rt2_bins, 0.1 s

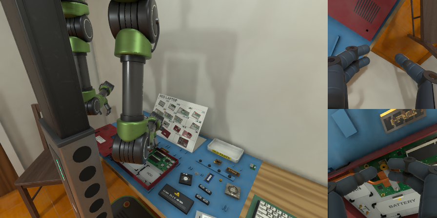R 288 -36 37, 0 0 -100, -34 -94 0, 16, tips 0 -17 129, 12 16 131, -12 16 131. L 265 489 108, 0 0 -100, -50 87 0, 42, tips 0 30 146, 12 -29 146, -12 -29 147. Base. Camera -245 -623 652, 68 61 -41, 67 -74 0

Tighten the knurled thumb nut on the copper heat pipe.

0 128 128 128 128 128 128 222 128 128 128 128 128 128 128 128 128 128 128 128 128 128 128 170 128 128 128 128 128 128 128 128 128 128 128 128
